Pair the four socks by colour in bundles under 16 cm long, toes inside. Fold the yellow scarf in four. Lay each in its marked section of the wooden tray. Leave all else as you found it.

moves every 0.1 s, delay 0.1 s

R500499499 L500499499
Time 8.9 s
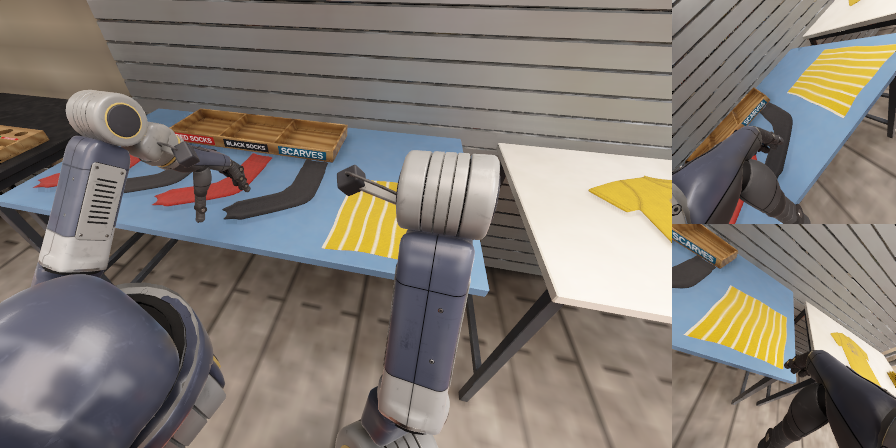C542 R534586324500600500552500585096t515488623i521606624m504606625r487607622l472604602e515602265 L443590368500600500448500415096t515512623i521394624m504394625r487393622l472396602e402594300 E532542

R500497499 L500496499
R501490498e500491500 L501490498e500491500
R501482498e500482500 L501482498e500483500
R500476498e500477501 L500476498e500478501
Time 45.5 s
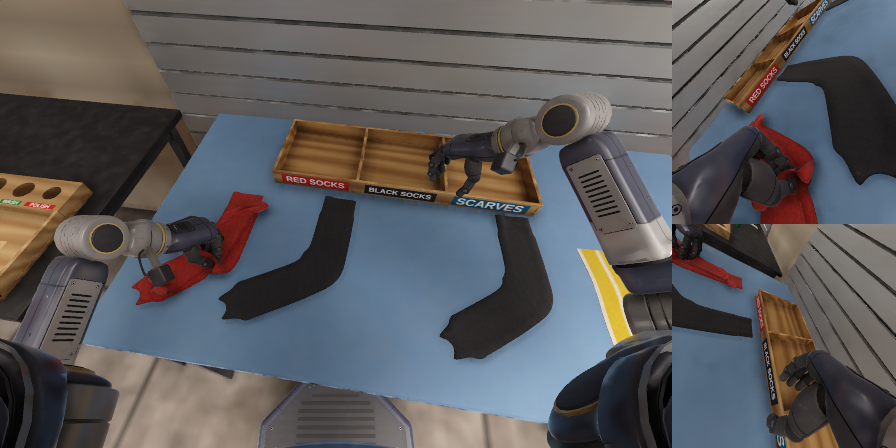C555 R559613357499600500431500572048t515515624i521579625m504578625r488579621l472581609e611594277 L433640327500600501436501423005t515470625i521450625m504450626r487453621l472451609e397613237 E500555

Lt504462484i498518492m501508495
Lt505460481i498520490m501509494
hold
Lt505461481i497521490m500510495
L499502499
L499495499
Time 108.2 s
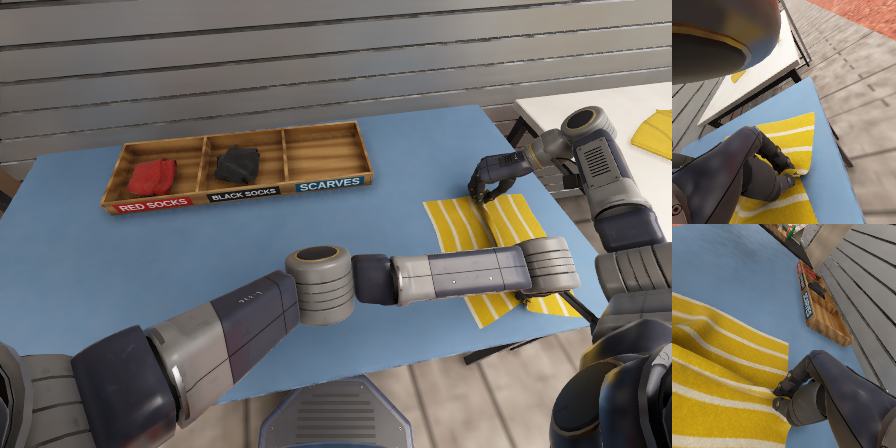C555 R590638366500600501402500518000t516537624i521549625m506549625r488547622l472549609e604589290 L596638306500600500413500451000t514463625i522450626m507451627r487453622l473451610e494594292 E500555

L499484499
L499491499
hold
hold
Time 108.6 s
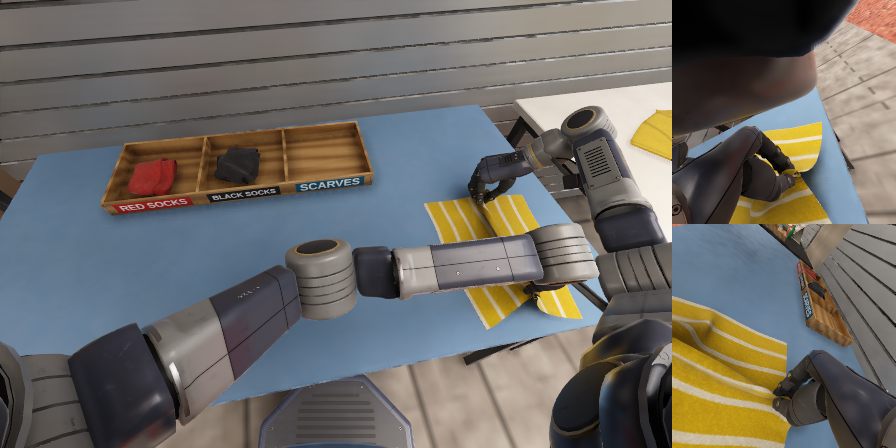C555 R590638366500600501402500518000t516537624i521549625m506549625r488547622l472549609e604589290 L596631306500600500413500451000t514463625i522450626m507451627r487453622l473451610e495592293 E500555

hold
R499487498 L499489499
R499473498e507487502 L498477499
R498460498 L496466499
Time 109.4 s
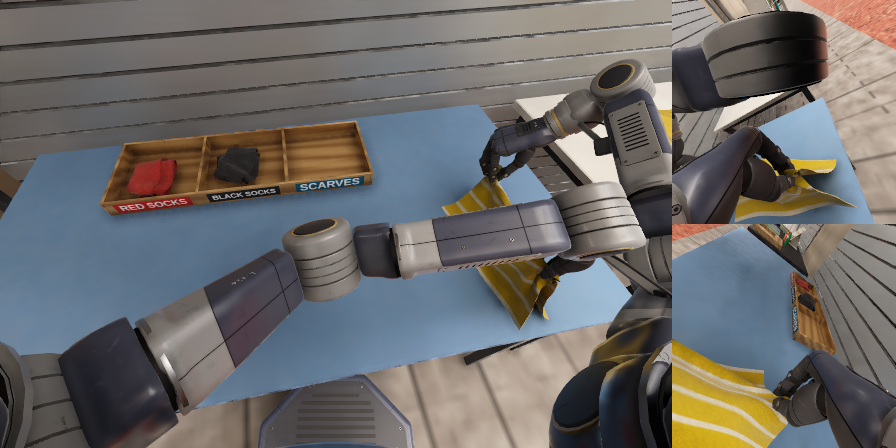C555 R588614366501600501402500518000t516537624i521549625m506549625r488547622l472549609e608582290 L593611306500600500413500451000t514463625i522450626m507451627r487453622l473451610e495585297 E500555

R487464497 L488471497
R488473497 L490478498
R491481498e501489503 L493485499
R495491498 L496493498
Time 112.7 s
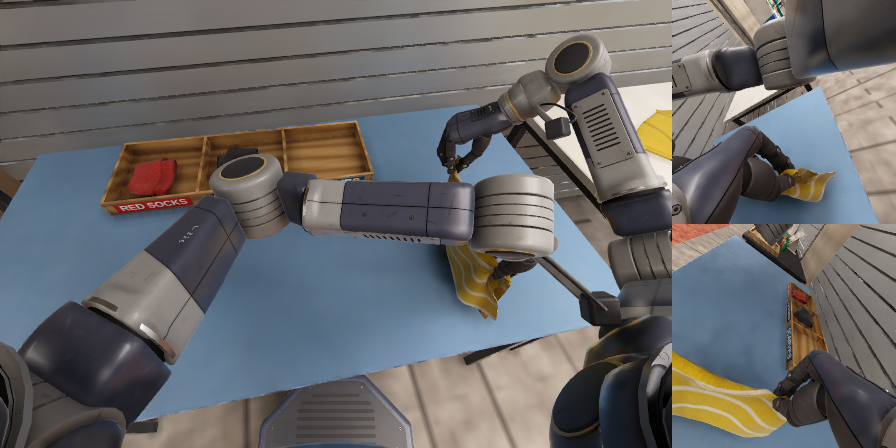C555 R558607361500600500402500518000t516537624i521549625m506549625r488547622l472549609e605584292 L566607302501600500413501451000t514463625i522450626m507451627r487453622l473451610e472574314 E500555

R454513493e489509506 L457514493
R455514493 L457515493499500500500
R456516493 L457517494e459516499
R456519493 L458520494e459515496
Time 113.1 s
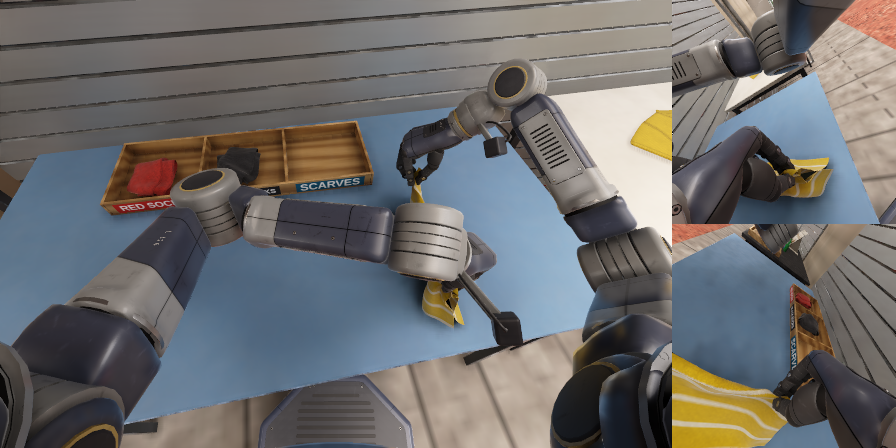C555 R539613359501600500402501517000t516537624i521549625m506549625r488547622l472549609e600589295 L547614299501600500413501450000t514463625i522450626m507451627r487453622l473451610e455582316 E500555

R457521493 L460522494e459516492
R458522493 L461524493e458517488
R460524494 L462525494e457517484
R461525494 L464525494e457515482
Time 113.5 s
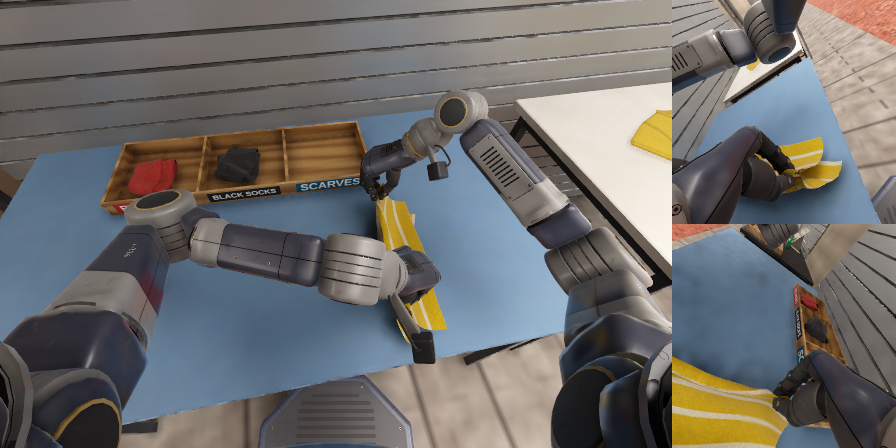C555 R520623356501600500402501517000t516537624i521549625m506549625r488547622l472549609e593594298 L529624297501600500413501450000t514463625i522450626m507451627r487453622l473451610e437590313 E500555

R464524495 L467524495e461511480
R468521495 L470521496e463507480
R474518495 L475517496e469503483
R479514496500500501500 L480514496e476501485
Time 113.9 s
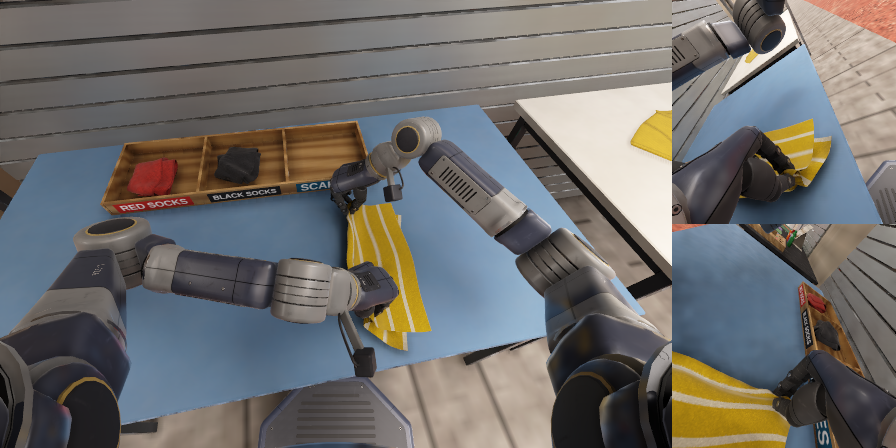C555 R505634354501600500402501517000t516537624i521549625m506549625r488547622l472549609e586598300 L516634295501600500413501450000t514463625i522450626m507451627r487453622l473451610e419595304 E500555

R484510497 L485511497e482500488
R489507497 L490508498e487499492
R494504498 L495504498
hold
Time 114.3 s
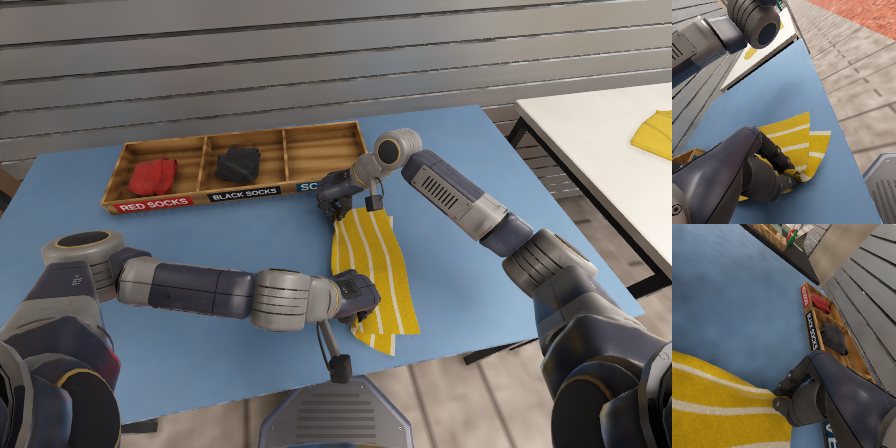C555 R499638353500600500402500517000t516537624i521549625m506549625r488547622l472549609e581600301 L510638294501600499413500450000t514463625i522450626m507451627r487453622l473451610e410596298 E500555

hold
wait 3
L501500499
hold
hold
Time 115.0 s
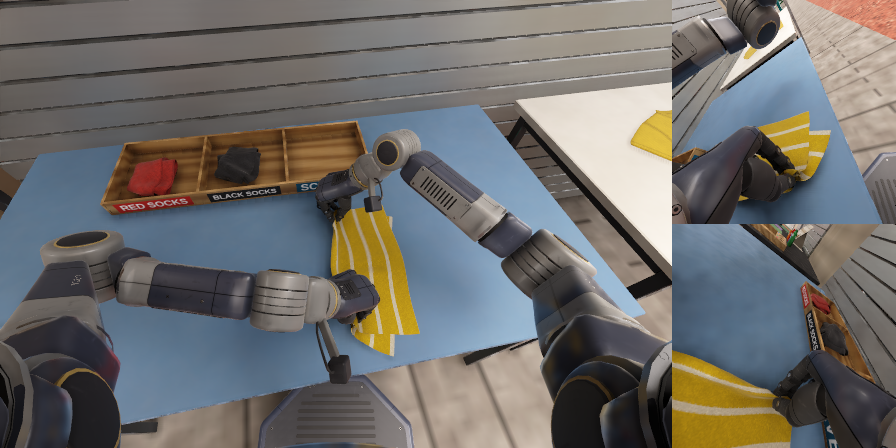C555 R499638353500600500402500517000t516537624i521549625m506549625r488547622l472549609e581600301 L510638294501600499413500450000t514463625i522450626m507451627r487453622l473451610e410596298 E500555

hold
Rt503531485i498482491m499493495r500502500l500501500 Lt505466484i497518492m498511494r500498500l499499500
Rt501516493i500499499m499503498r500507500l499505500 Lt503482493i499503498m498500497r500492501l498493501
Rt500497499i500511500m499511500r499517500l499515500 Lt501502499i499489500m498487499r499480502l498484501
Rt500489500i500517500m500516501r500515500l500518500 Lt500510500i499484500m500482500r500485500l500485500
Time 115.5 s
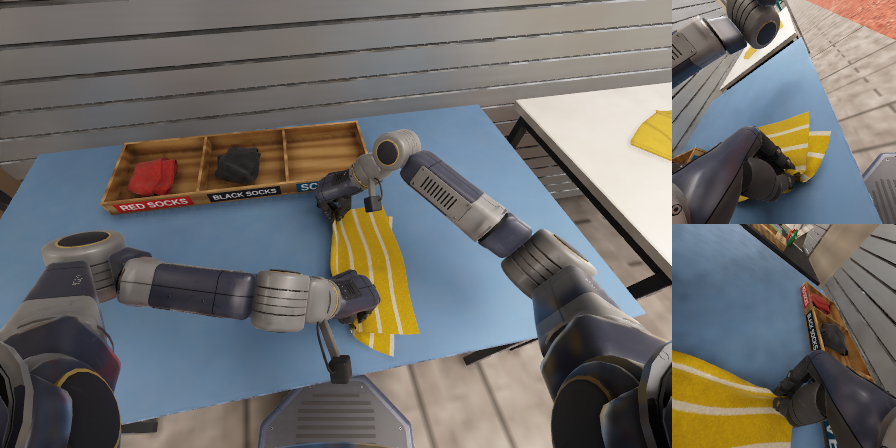C555 R499638353500600500402500517000t515538624i521550625m504550625r488549622l472551609e581600301 L510638294501600499413500450000t515463625i522450626m503452626r487451622l472449610e410596298 E500555

Rt500484502i499514499m500516501r501509500l501513500 Lt501513500i499483499m501483500r501491499l501489499
Rt499489502i500511500m500509501r501507500l501508500 Li500489499m501491500r501495499l501495499
Rt500496501i500503500m500503500r500505500 Lt500504500i500496500m501497500l501495499
hold
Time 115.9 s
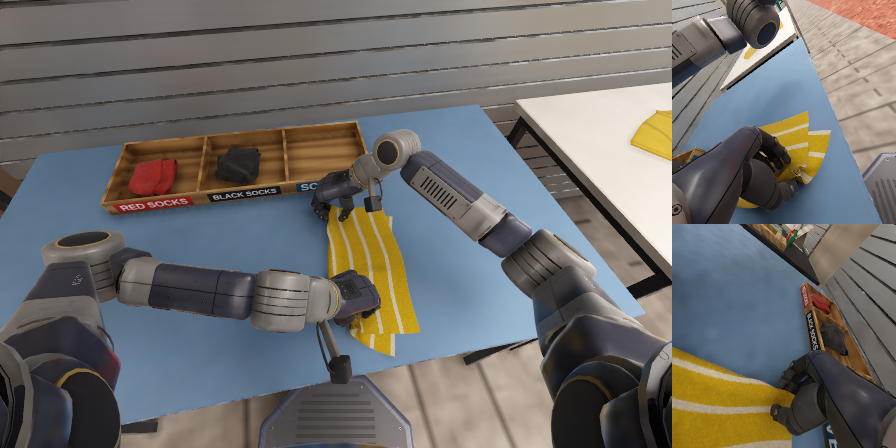C555 R499638353500600500402500517025t515526625i521566625m504567625r488563622l472568609e581600301 L510638294501600499413500450025t515473624i521433625m504433625r488436622l472434610e410596298 E500555

R496500499 L496500499t500499500i500501500
R489500497 L489501497
R483499496 L483500496
R480497495 L480497495
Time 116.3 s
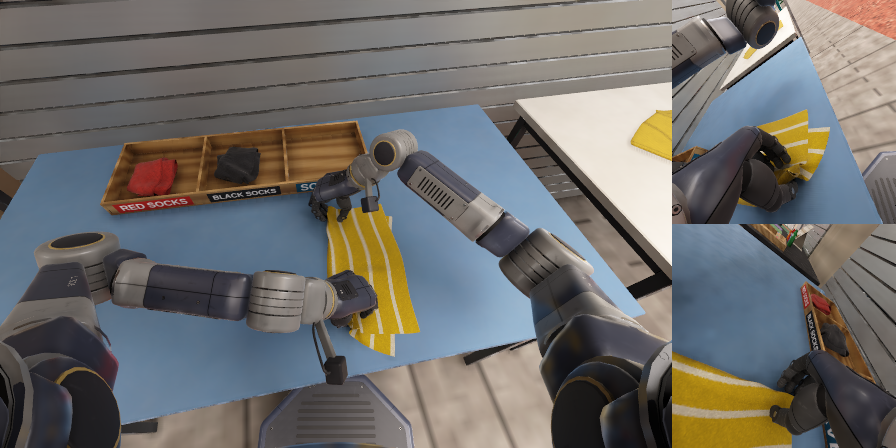C555 R496638353500600500402500517026t515526625i521567625m504567625r487567622l472569609e580600302 L508639294500600499413500450026t515473624i521433625m504432625r488433622l473430609e407595297 E500555

R486493496 L484494496
R496489496 L493491500
R506485494 L500487504500499500500
R513482492500501500500 L501483507
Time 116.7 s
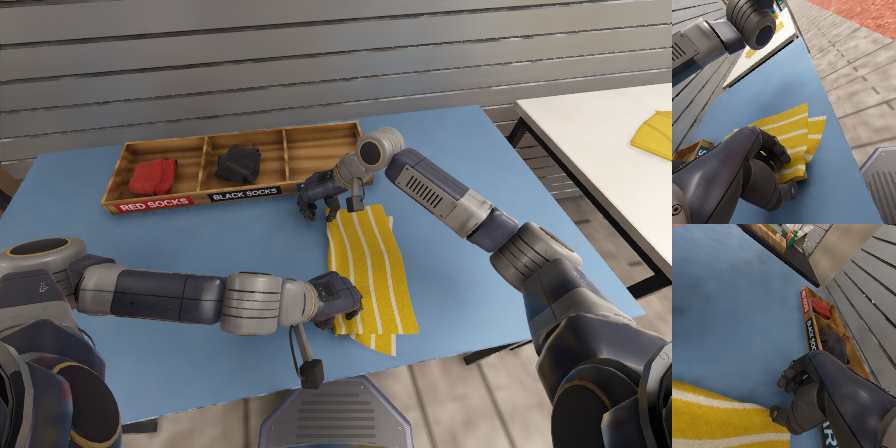C555 R491635351500600500402500517026t515526625i521567625m504567625r487568622l472569609e577599304 L502636293501600500413501450025t515473624i521433625m504433625r488433622l473430609e401592293 E500555

R520482488500505500500t500493500i500507500m500507500r500507500l500507500e519498492 L501482513500496501500t500509500i500491500m500492500r500491500l500491500
R525486484500511500500t500486500i500514500m500514500r500514500l501512500e525503484 L501484519500491500500t500515500i500486500m500486500r500489500l500486500e506492510
R529492481500515500500r500512500e526509477 L501489525501488500500r500489500l500488500
R531498480500517500500r500508500l500508499 L501496528500487500500t500508500r500492500l500493500
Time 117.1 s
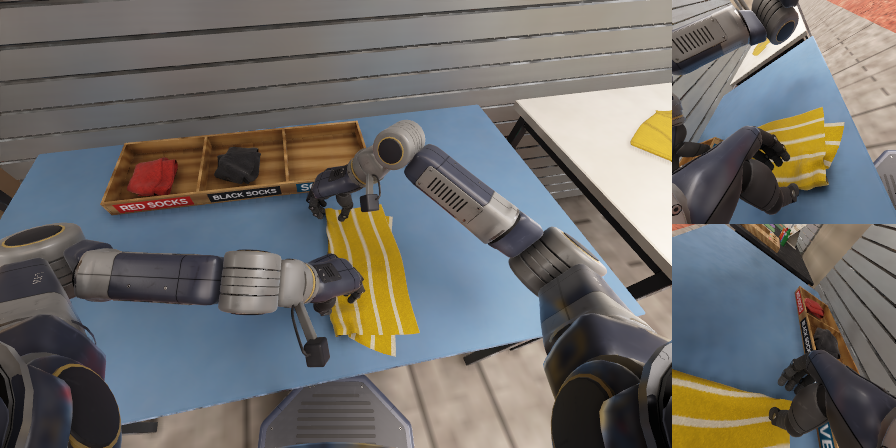C555 R499629347500600500403500526037t515521625i521573625m504573625r487574622l472575610e585599300 L502629299501600499417500444039t515480624i521426625m504426626r488426622l473423609e402588297 E500555

R531502480500517500500i500503500 L501501529500487500500
R530504481500517500500 L501504529501487501500
R529505482499517499500l500501500 L500504527501486500500
R527505483499517499500 L500505523500486500500
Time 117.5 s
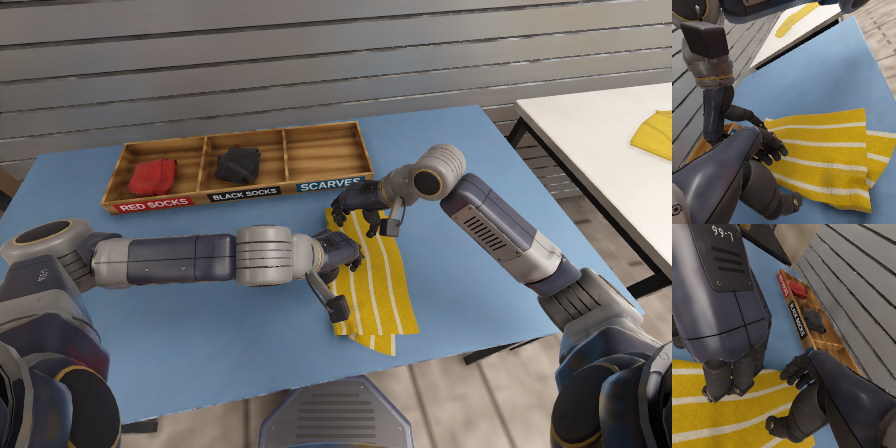C555 R512629338499600501413499550054t515512625i521581625m504581625r487581622l472583609e594607285 L502629312500600500430500429054t515488624i521419625m504419625r488418622l473416609e405589299 E500555

R523505485500517500500e507513469 L500505520500487500500
R519505487500518500500 L501504517501487500500
R516504489500516499500 L500504514501488500500e510503505
R512503492500513499500 L500504510500490500500
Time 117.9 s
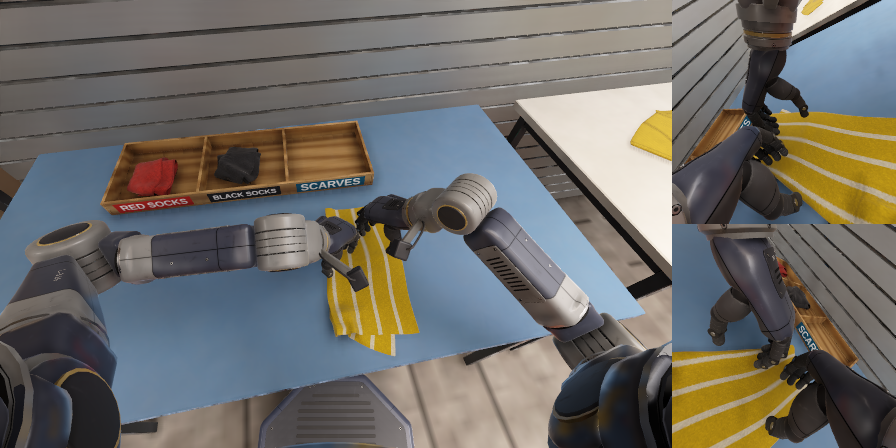C555 R523631332499600500430499572054t515512625i521581625m504581625r487581622l472584609e597613271 L502631322500600500446500416054t515488624i521419625m504419625r488418622l473416609e409593300 E500555

R507502495500509500500 L500502507500493500500
R503501497
hold
L499500499
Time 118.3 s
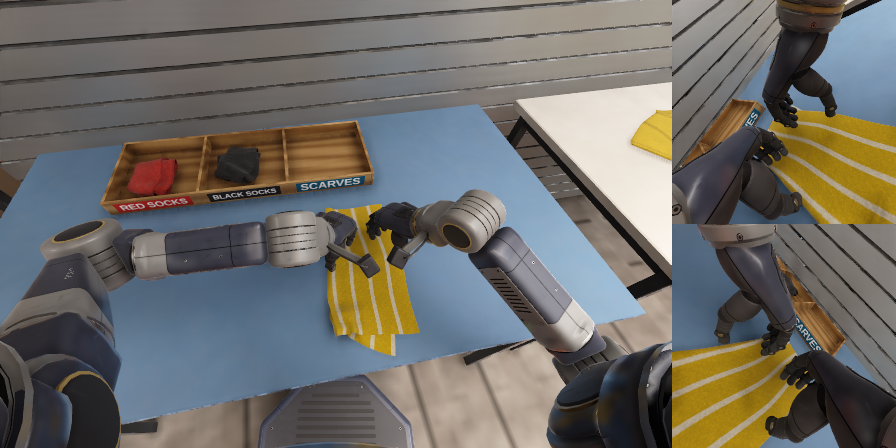C555 R526632330500600500441499581054t515512625i521581625m504581625r487581622l472584609e596616265 L502632325500600500456500410054t515488624i521419625m504419625r488418622l473416609e412593301 E500555

hold
L500497493501503500500
L501493482503507498500
L504491470504511497500
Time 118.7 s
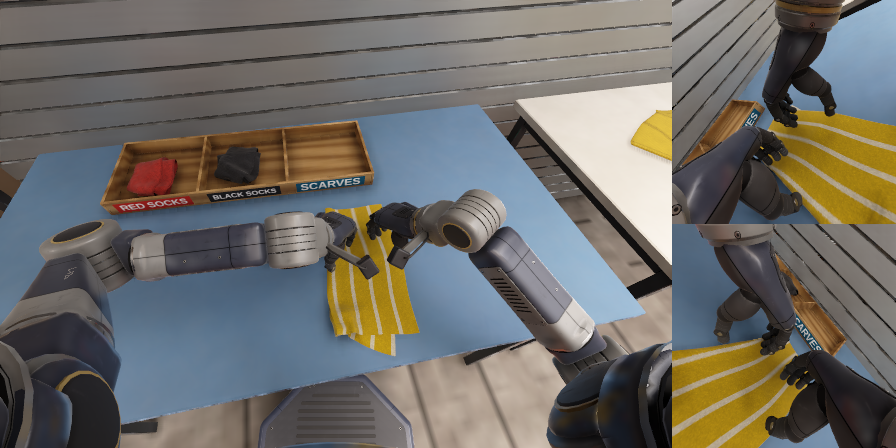C555 R527632330500600500441500580054t515512625i521581625m504581625r487581622l472584609e596616265 L502632324500600500454500411054t515488624i521419625m504419625r488418622l473416609e411593301 E500555

L512491459504514496500e498501497
L521492455505516496500e508502504
L530496456505517495500e519507507
L535500459505517495500e527510509
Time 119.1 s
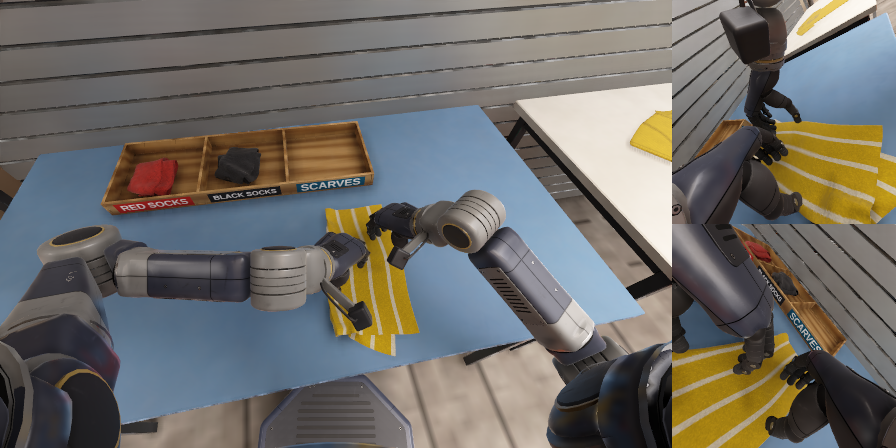C555 R527632330500600500441500580054t515512625i521581625m504581625r487581622l472584609e596616265 L508628309507600507437510423054t515488624i521419625m504419625r488418622l473416609e412595300 E500555

L536501462505516496500e531510510
L534505466505516496500e528509507
L529510470504515495500e520508502
L522515477503511496500
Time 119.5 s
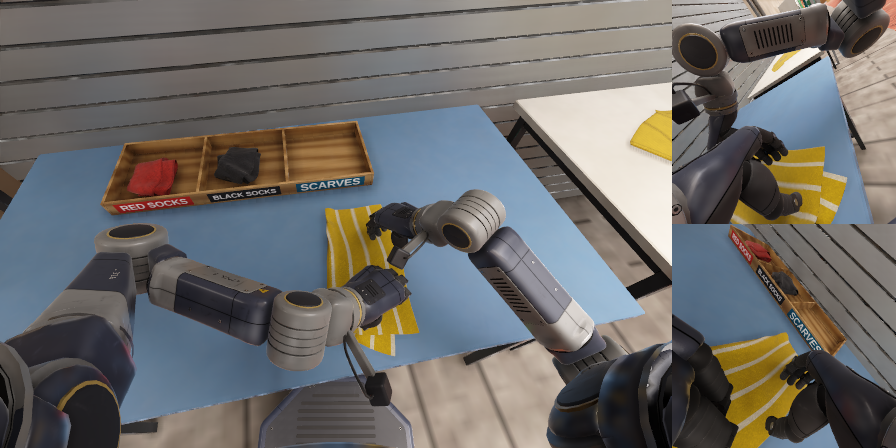C555 R526632330500600500441500580054t515512625i521581625m504581625r487581622l472584609e596616265 L523629292516598512421519442054t515488624i521419625m504419625r488418622l473416609e424599304 E500555

L514519486502506498500
L507519492
L502516497
L500510499
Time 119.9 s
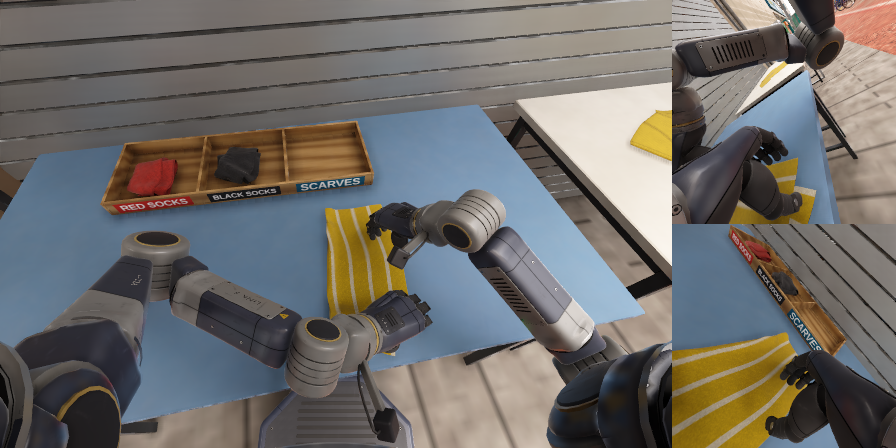C555 R526632330500600500441500580054t515512625i521581625m504581625r487581622l472584609e596616265 L531637285520597513416524451054t515488624i521419625m504419625r488418622l473416609e429603303 E500555

L499504499
hold
hold
hold
L505502502
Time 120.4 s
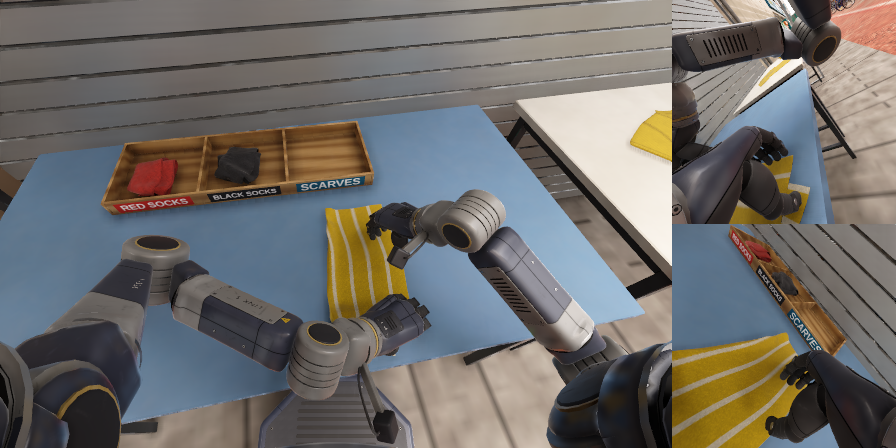C555 R527632330500600500441500580054t515512625i521581625m504581625r487581622l472584609e596616265 L531639285520597512416524451053t514487624i521419625m504419625r488418622l473416609e428604302 E500555

L511502504t501502500
L513502505
L513503505
L513502504t502499501e511500503
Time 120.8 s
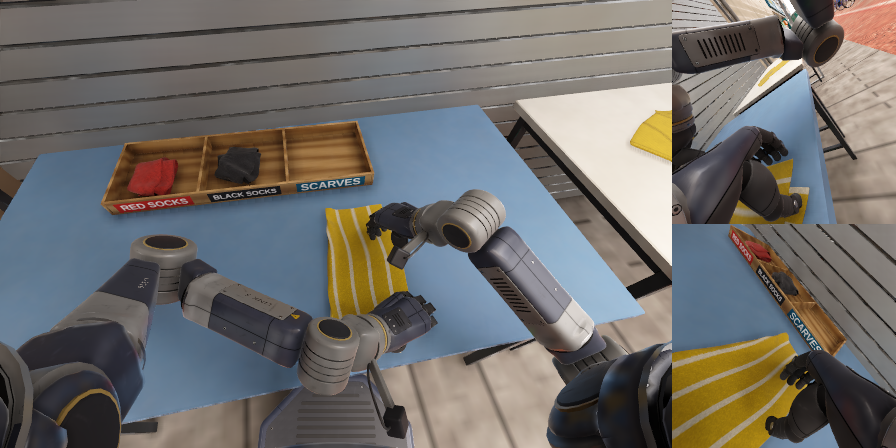C555 R527632330500600500441500580054t515512625i521581625m504581625r487581622l472584609e596616265 L534639287520597512416523451055t514489624i521419625m504419625r488418622l473416609e432604303 E500555

L513502504t502498501e511499503
L513503505e510501501
L513503505t502497500e509502501
L512503504t502497500e509501501
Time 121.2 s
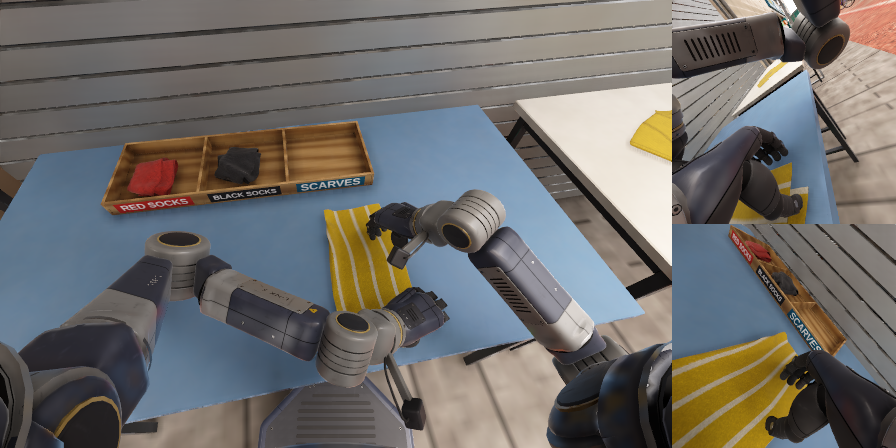C555 R527632330500600500441500580054t515512625i521581625m504581625r487581622l472584609e596616265 L540639289520597512416523451056t514490625i521419625m504419625r488418622l473416609e437604304 E500555

L511503504t502496500
L507503503
hold
hold
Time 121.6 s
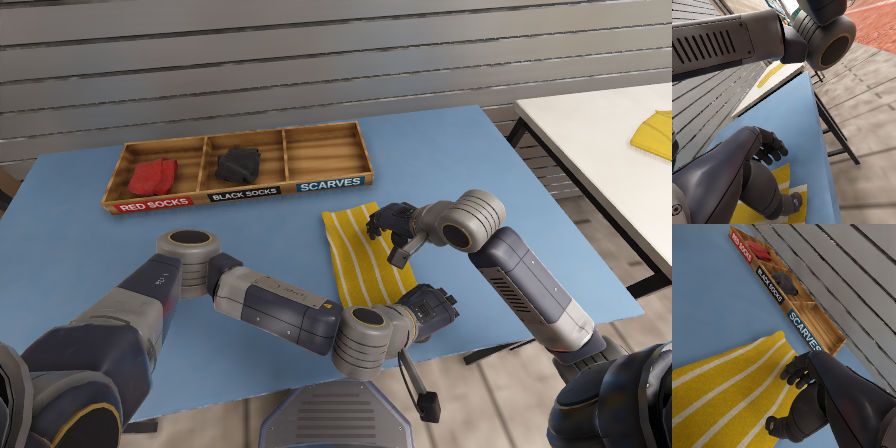C555 R526632330500600500441500580054t515512625i521581625m504581625r487581622l472584609e596616265 L544639290520597512416523451054t515488624i521419625m504419625r488418622l473416609e441604305 E500555

hold
R509497496501496501500t500508500i500492500m500491500r500492500l500491500 L500497500
R519494492502491503500t500512500i500488500m500488500r500488500l500487500 L498492500t501495500i500504500m500504500r500504500l500504500
R528491487503487505500t500512500i500488500m500488500r500488500l500487500 L494485499t499488500i500512500m500512500r500512500l500512500
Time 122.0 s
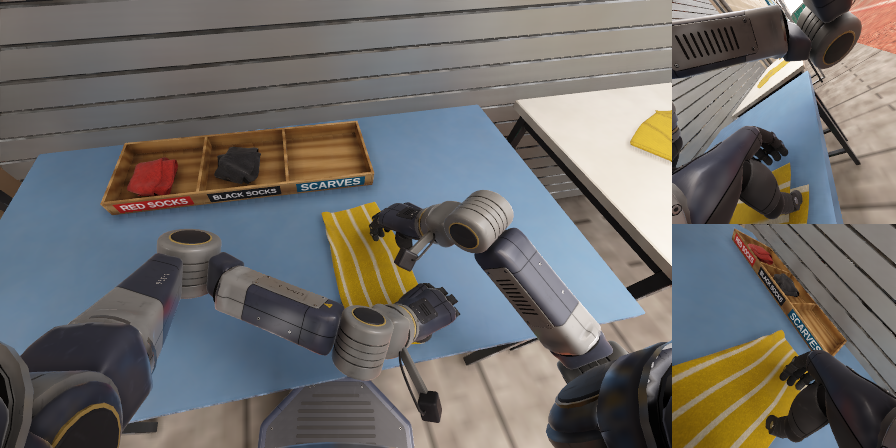C555 R529632329499600501437498578047t515515625i521578625m504577626r487578622l472579609e597616263 L544638290520597512416523451052t516486624i521419625m504419625r488418622l473416609e441604305 E500555

R534489482503484506500t500511500i500489500m500495500l500495500 L488482499i500512500m500512500l500512500
R535490474503483506500t500505500i500495500m500495500r500494500l500495500 L480486498501500498500t499489500i500512500m500512500r500513499l500512500
R531493467503482506500t500505500i500496500m500496500 L472491497501500497500t500497499i500502499m500501499r500506499l500506500e469496497
R523498461503482506500t500506498i500497499m500496499 L468495497501500497500t501486496i500507498m500504498r500505500l500505500e464494494
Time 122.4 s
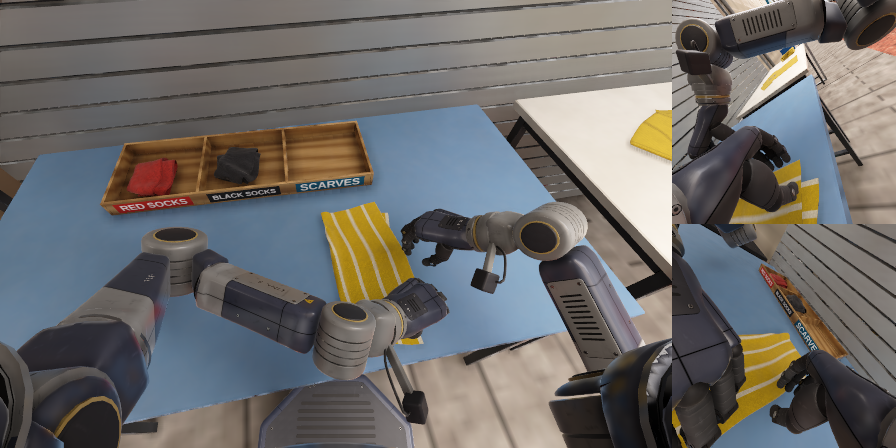C555 R543628320489599505421488560024t515527625i521565625m504567626r487567622l472569609e602614246 L538632290522597513416526451026t515474624i521433625m504432626r488432622l472430609e436603305 E500555

R516501458503483506500t500502500i500499500m500498500e497493455 L468497498501500498500t500499500i500501500m500501500r500502500e463494491
R507501466502486504500e522466464 L476498498501500498500t501490497i500506499m500505499e472495492
R500502476501490503500t500498500e547436477 L485499498t502483494i499510498m500507499
R499504480500492503500e545429487 L489500498501500499500t500501500i500499500m499500500
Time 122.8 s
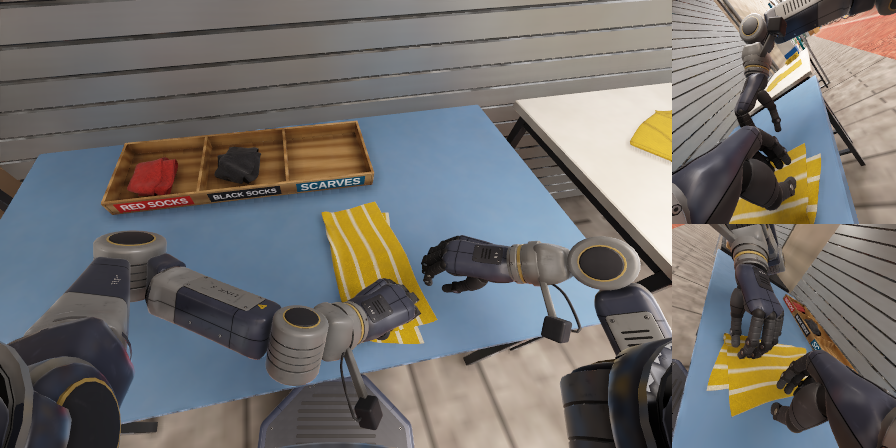C555 R549627305480598506411479540020t515530625i521564625m504565625r487565622l472567609e606608226 L527631289526596515418530452015t516466622i521437624m505435624r488435622l472433609e421600302 E500555

R500505481500493503500e529443491 L489500499t500495499i500502500m500501500
R498504481501493502500e518455495 L488499499t498514505i501494502m500498501
R489506475502490504500e510468497 L484501499501500499500t499509503
R481510470503486506500e505481501 L481504498501500497500m500499501
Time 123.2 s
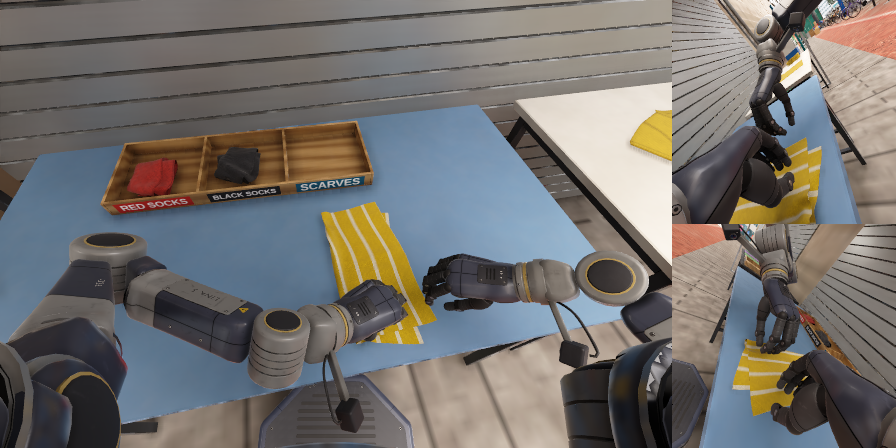C555 R548629297475597505408475530020t515529624i521564625m504565626r487565622l472567609e620582222 L521631289526595516418531452012t516464623i521438624m504436624r488435621l472433609e414598300 E500555

R477511474503485506500e506490509 L484508498501499497500
R477509482503486505500e508494519 L489510498501500498500
R482507488502491503500e507494519 L495510499501500499500
R487505492e505494512 L498508500
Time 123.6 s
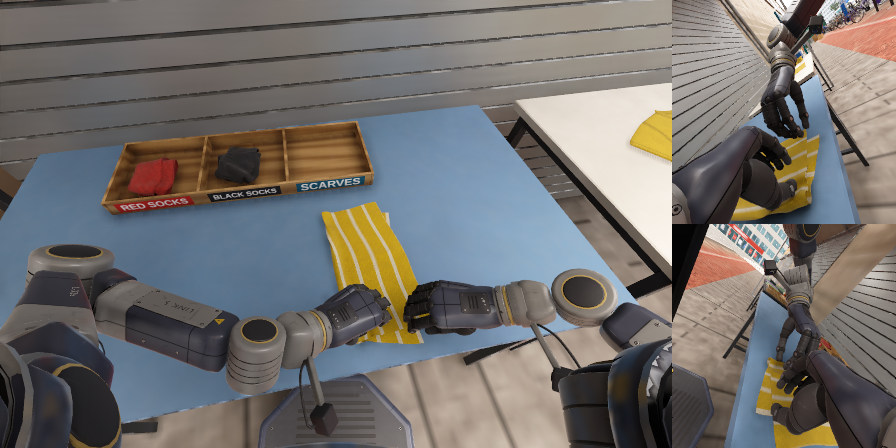C555 R538634287466594503406466509020t515529624i521564625m504565626r487565622l472567609e623575225 L516634289530594518419535452020t515471624i521436625m504435625r488435621l472433609e405597294 E500555

R493502495 L500505499
hold
R499500499
hold
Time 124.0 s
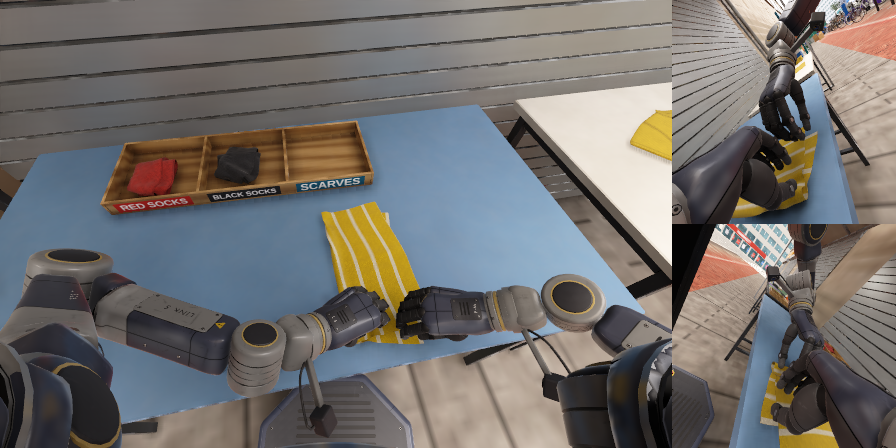C555 R536635285466594503406466508020t515529624i521564625m504565626r487565622l472567609e624574228 L516636289530594518419535452020t515471624i521436625m504435625r488435621l472433609e404597293 E500555

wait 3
R499500499
hold
hold
R499504499 L501500501
R498507499 L504500503
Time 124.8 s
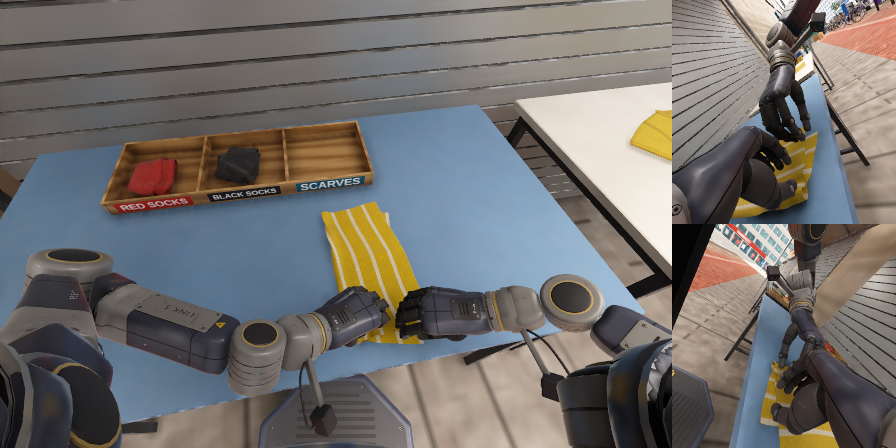C555 R535635285466594503406466508020t515529624i521564625m504565626r487565622l472567609e624574228 L516636289530594518419535452020t515471624i521436625m504435625r488435621l472433609e404597293 E500555

R498508499 L506501504
R499509499 L506503504500501500500
R499508499 L504504502
R498505498 L502505501
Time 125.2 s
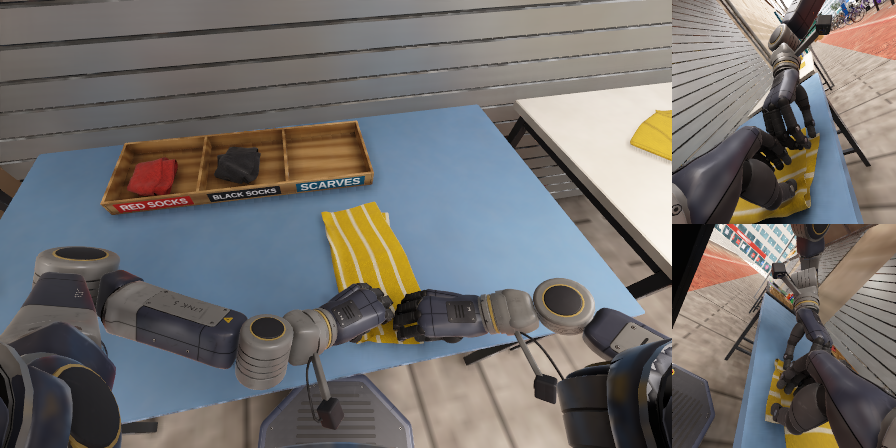C555 R535639285466594503406466508020t515529624i521564625m504565626r487565622l472567609e623576229 L518637291530594518419535453020t515471624i521436625m504435625r488435621l472433609e406598294 E500555

L501505500
R499502499t500498501 L499504500
L494502498
L490501496
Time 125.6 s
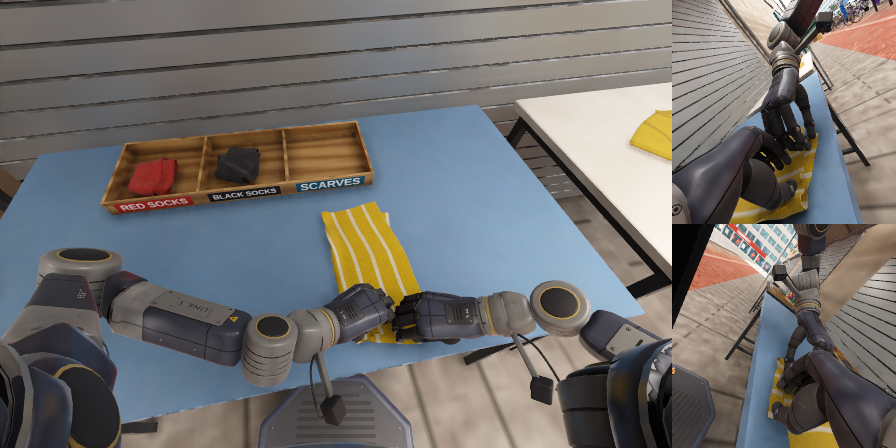C555 R535640285466594503406466508018t515531623i521564625m504564625r487565622l472567609e623577229 L519639291530594517419535453020t515471624i521436625m504435625r488435621l472433609e406599294 E500555

Rt500496502 L489500495
L488500495
Rt500495502 L488500495
Rt500494502 L489500495
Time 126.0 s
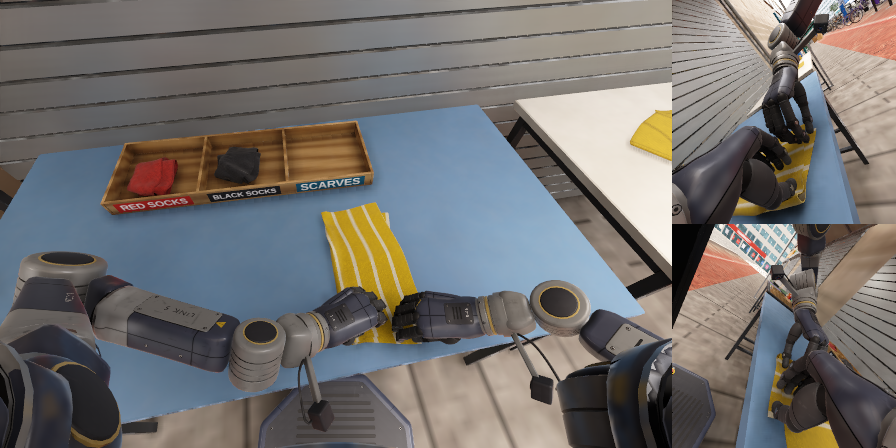C555 R535640285466594503406466508017t515532624i521564625m504564625r487565622l472567609e623577229 L514639290530594518419535453019t515470624i521436625m504435625r488435621l472433609e402597291 E500555

L489500495
Rt500493501 L490500496
L494500498
Rt500492501 Lt500502501
